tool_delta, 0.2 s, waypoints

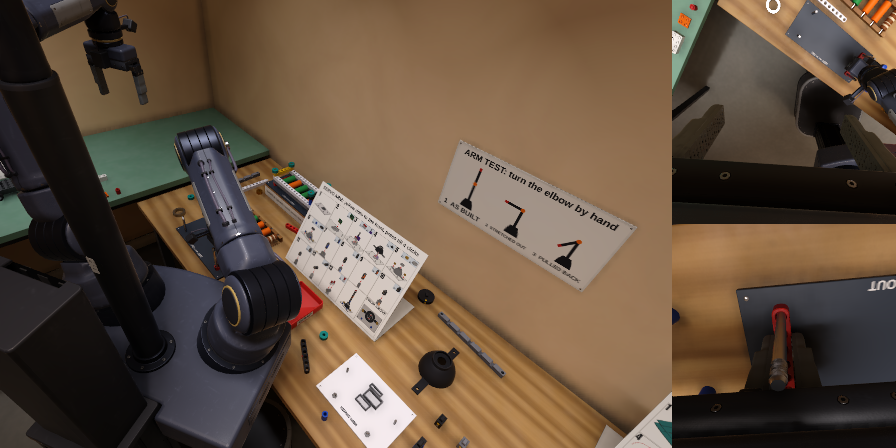R -280 903 818, 0 100 0, -67 0 75, 14. L -510 411 924, 0 100 0, 95 0 -31, 110. Base. Camera 930, 6 65 75, 100 -10 0

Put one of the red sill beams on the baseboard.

R500500502500500501513 L500500500500500500500 B500500500
